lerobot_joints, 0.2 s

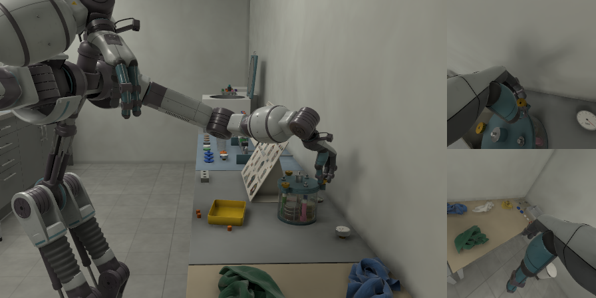R joints 126 81 -72 139 80 -115 90, 460 -388 1297, -1 1 -100, 75 -66 -1, 119, tips 21 -14 152, 30 130 154, 6 130 155. L joints 82 27 -56 73 22 -104 91, 892 259 967, 1 0 -100, -45 -89 0, 19, tips 22 -38 153, 33 -78 154, 8 -78 154. Torso joints 504. Base. Camera 953 -1176 1417, -29 93 -24, 95 30 1
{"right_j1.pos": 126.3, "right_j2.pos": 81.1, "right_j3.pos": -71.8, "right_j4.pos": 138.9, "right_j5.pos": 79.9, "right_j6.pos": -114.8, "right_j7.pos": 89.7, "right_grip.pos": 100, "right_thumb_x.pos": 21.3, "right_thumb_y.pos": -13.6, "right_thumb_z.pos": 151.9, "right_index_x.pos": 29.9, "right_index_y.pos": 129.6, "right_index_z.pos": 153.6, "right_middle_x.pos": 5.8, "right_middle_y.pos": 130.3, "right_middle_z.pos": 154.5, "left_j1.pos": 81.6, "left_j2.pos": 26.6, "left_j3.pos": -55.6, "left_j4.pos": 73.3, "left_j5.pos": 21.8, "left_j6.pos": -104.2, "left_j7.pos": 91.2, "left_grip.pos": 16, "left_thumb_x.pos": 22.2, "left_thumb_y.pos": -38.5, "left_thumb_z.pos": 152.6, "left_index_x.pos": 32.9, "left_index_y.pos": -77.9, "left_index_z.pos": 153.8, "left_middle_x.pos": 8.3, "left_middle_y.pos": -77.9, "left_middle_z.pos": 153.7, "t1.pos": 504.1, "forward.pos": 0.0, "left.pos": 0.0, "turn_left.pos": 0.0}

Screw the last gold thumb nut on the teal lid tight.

{"right_j1.pos": 126.3, "right_j2.pos": 81.0, "right_j3.pos": -71.8, "right_j4.pos": 138.9, "right_j5.pos": 79.8, "right_j6.pos": -114.8, "right_j7.pos": 89.8, "right_grip.pos": 100, "right_thumb_x.pos": 21.2, "right_thumb_y.pos": -13.5, "right_thumb_z.pos": 151.9, "right_index_x.pos": 30.0, "right_index_y.pos": 129.5, "right_index_z.pos": 153.6, "right_middle_x.pos": 5.7, "right_middle_y.pos": 130.2, "right_middle_z.pos": 154.5, "left_j1.pos": 80.2, "left_j2.pos": 34.4, "left_j3.pos": -57.2, "left_j4.pos": 81.6, "left_j5.pos": 28.7, "left_j6.pos": -87.3, "left_j7.pos": 69.9, "left_grip.pos": 3, "left_thumb_x.pos": 22.5, "left_thumb_y.pos": -50.9, "left_thumb_z.pos": 149.5, "left_index_x.pos": 32.6, "left_index_y.pos": -72.7, "left_index_z.pos": 152.6, "left_middle_x.pos": 8.5, "left_middle_y.pos": -73.8, "left_middle_z.pos": 151.6, "t1.pos": 504.0, "forward.pos": 0.1, "left.pos": 0.0, "turn_left.pos": 0.0}
